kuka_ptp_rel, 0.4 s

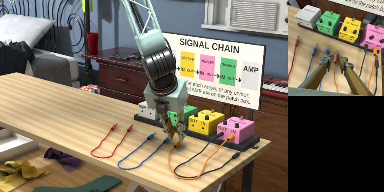R joints -32 50 109 -109 -31 43, 617 558 55, -13 50 -86, 97 24 0, 28. Torso joints 155. Camera 1455 -648 640, -61 74 -29, 77 64 1

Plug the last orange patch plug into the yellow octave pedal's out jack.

PTP_REL {A1 0.00, A2 1.88, A3 -0.26, A4 2.60, A5 0.47, A6 -3.02}
